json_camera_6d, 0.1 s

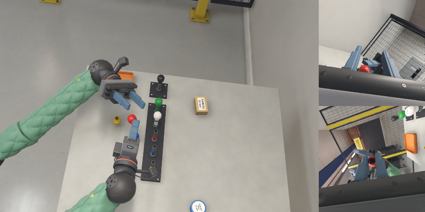R -74 61 1256, 17 -81 57, -17 54 82, 17. L -76 -4 1240, 58 53 -63, -76 6 -65, 46. Camera 1350, 10 -52 -85
{"right": {"position": [-0.074, 0.061, 1.256], "rotation": [0.971, 0.236, 0.049, -0.173, 0.542, 0.822], "gripper": 0.017}, "left": {"position": [-0.076, -0.004, 1.240], "rotation": [0.302, -0.849, -0.434, -0.760, 0.060, -0.648], "gripper": 0.046}}

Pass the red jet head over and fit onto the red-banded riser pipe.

{"right": {"position": [-0.064, 0.060, 1.237], "rotation": [0.925, 0.354, 0.139, -0.294, 0.433, 0.852], "gripper": 0.000}, "left": {"position": [-0.077, -0.004, 1.240], "rotation": [0.301, -0.847, -0.438, -0.759, 0.066, -0.648], "gripper": 0.046}}
